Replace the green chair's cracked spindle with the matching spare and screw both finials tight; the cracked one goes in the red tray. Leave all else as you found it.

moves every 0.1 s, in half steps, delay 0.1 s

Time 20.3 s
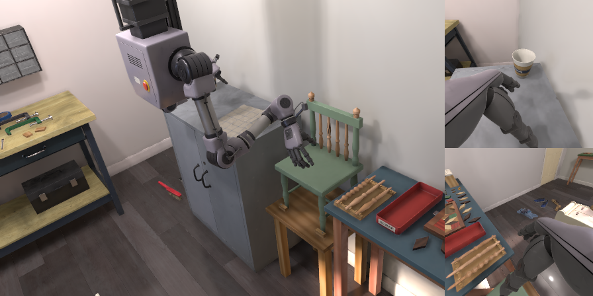C532 R550726571558581499466523409096t515488623i526605624m505606625r484606622l460602603e463707560 L456726779553582523567476430096t515512623i526395624m505394625r484394622l460398603e393704693

hold
B499497501
B497491502
B495481504
B493471506
B491462508
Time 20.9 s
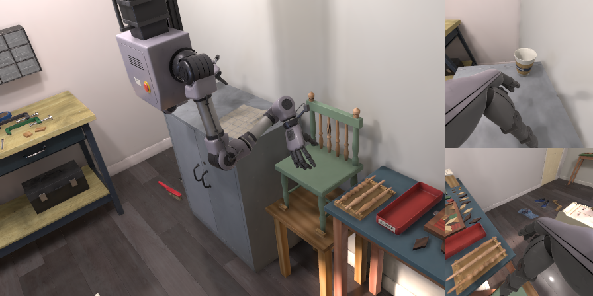C532 R552726567558581499467523408096t515488623i526605624m505606625r484606622l460602603e464707557 L457726774552582523568476431096t515512623i526395624m505394625r484394622l460398603e394704689

B488456509
B487449510
B486443512
B485439513
B483436514
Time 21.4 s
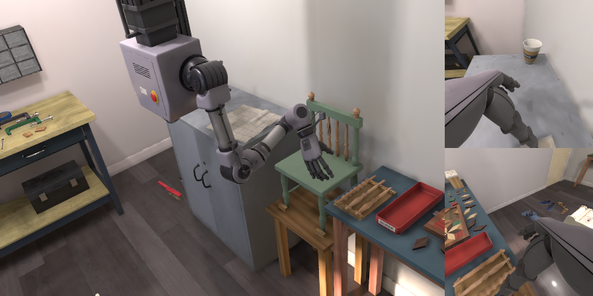C532 R565726546558581502471523407096t515488623i526605624m505606625r484606622l460602603e476707534 L461726749552582525571476433096t515512623i526395624m505394625r484394622l460398603e401704664

B483435514
B484436513
B484436513
B484439513
B485443512
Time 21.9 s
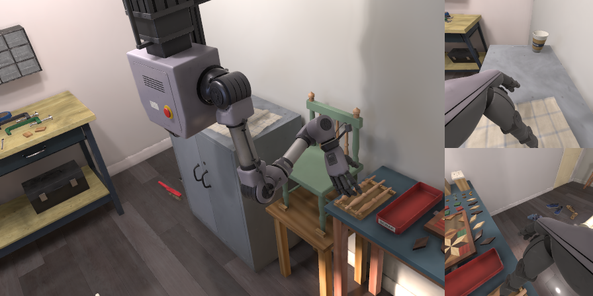C532 R581726520558581505476523406096t515488623i526605624m505606625r484606622l460602603e494707504 L468726717550582528574476437096t515512623i526395624m505394625r484394622l460398603e412704629

B487450511
B489455510
B491464507
B493473505
B495481504
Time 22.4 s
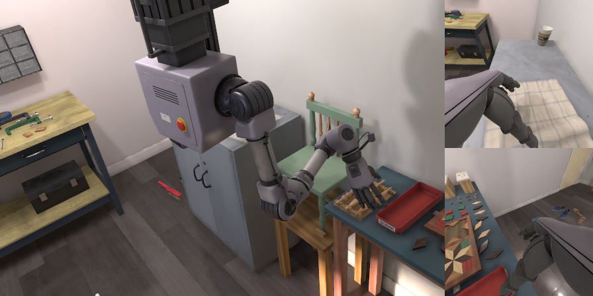C532 R594726502558581507479523405096t515488623i526605624m505606625r484606622l460602603e508707481 L473726695549582530576476440096t515512623i526395624m505394625r484394622l460398603e421704604

B497490502
hold
hold
hold
hold
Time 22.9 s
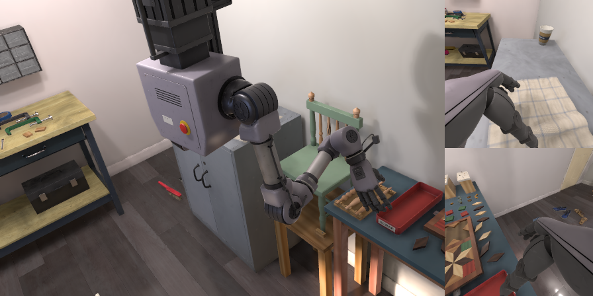C532 R596726499558581507480523405096t515488623i526605624m505606625r484606622l460602603e511707477 L474726692549582530576476440096t515512623i526395624m505394625r484394622l460398603e423704598

R501500498498500499500 L501498498500502500500
R514496496492496491500t500503501i500497501m500496500r500496500l501497501 L511492496504508501500t500497501i500503501m500504500r500504500l501503501
R528492492486490483500t500507501i499493501m500493500r501493500l501495503 L521484491506516502500t500493501i499507501m500507500r501507500l501505503
R542484494478484473500t500510501i499490501m500490500r501490500l501493503 L534472485510524504500t500490501i499510501m500510500r501510500l501507503
R551476499469478465500t500511500i499490500m500489500r501490500l501494503 L545462481515532505500t500489500i499510500m500511500r501510500l501506503
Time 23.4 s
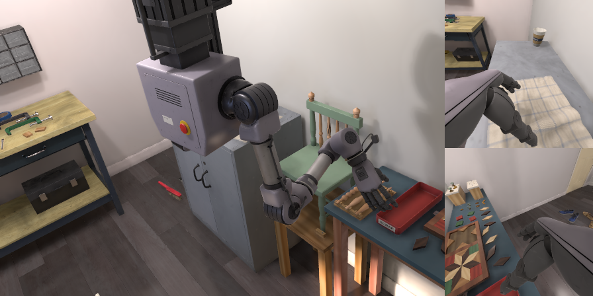C532 R601724498565576504487517402092t515493624i525600626m505601625r484601622l461598605e510707476 L477723691550582528571479433092t515507624i525400626m505399625r484399622l461402605e424704597

R553468512468472464500t500510500i499490500m500489500r501490500l501495502 L547458480516534506500t500490500i499510500m500511500r501511500l501505502
R551462523469468465500t500510500i499490500m500489500r501490500l501494502 L545454478518534507500t500490500i499510500m500511500r501511500l501506502
R545458536468466467500t500511500i499490500m500489500r501489500l502492502 L545452478519534509500t500489500i499510500m500511500r501511500l502508502
R542456547469464468500t500511500i499490500m500489500r501489500l502491501 L542452479519534509500t500489500i499510500m500511500r501510500l502509501
R537454561470460471500t500511500i499490500m500490500r501490500l502490501 L540450479518534510500t500494500i499506500m500507500l502509501
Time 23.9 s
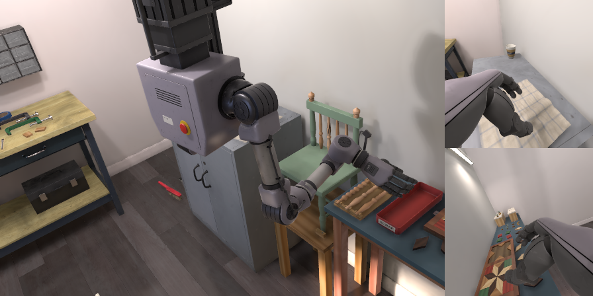C532 R615714504584553506515487402058t515510624i524583626m505583625r486584622l463587609e509707477 L490711685553581525547497412058t515490624i524417626m505417625r486417622l463413609e430705591

R532454570471460472500t500510499i500496499m500498499r500495500l502492500 L540450479519532511500t500490499i500504499m500503499r500505500l502508500
R524456579473458474500t500498500i500499500m500499500r500499500l500499500 L538452480519532511500t500501500i500501500m500501500r500501500l500501500
R519456585471456475500t500498500i500498500m500498500r500498500l500498500 L538452480518532513500t500499500i500504500m500503500r500503500l500502500
R511460591471458478500t500501500i500499500m500500501l501497500 L535452480518530513500t500499500i500501500m500500501l501503500
R507460599471456478500t501519497i499491498m500496499 L537450482519532514500t501481497i499509499m500504499
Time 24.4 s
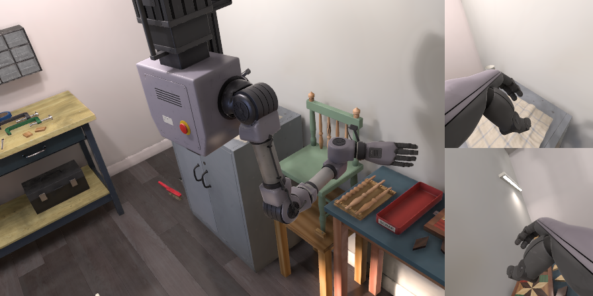C532 R622701526589537528543455422045t515516624i523576626m505577625r487576622l465579609e510707478 L501697679550583524517517403046t515484624i523423626m505423625r487423622l465421609e439705587

R500462601471454478500t500501500i500499500m500499500l500499500 L537452482519532514500t500499500i500501500m500501500r500501500l500501500
R495464604470454479500t500502500i500499500m500498500l500499500 L538450480519532514500t500499500i500502500m500502500l500501500
R488464606469454481500t499492502i500504501 L538454480518532516500t499508501i500497500
R481466608469454481500 L538454483517532514500
R476468607470454482500t500497500 L538456483517532514500
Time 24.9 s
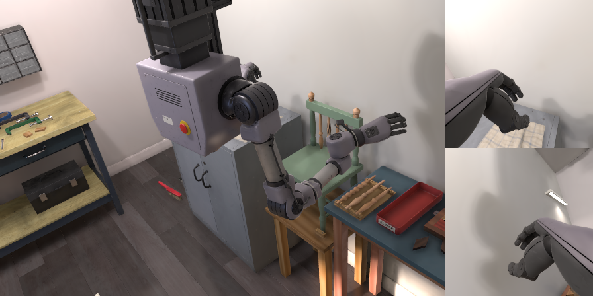C532 R620692555579532553557428460039t515520624i523574625m505575625r487575622l466576609e514707481 L511684674545586525484535408039t515480624i523426625m505425625r487424622l466424609e450703586

R471470604469454481500 L540456482517532514500
R469470597469456481500 L540456482518532513500
R464470596468456482500 L540456479518534513500
R462470589465458483500 L540458479516534512500
R461468582465460483500 L540460479516532512500
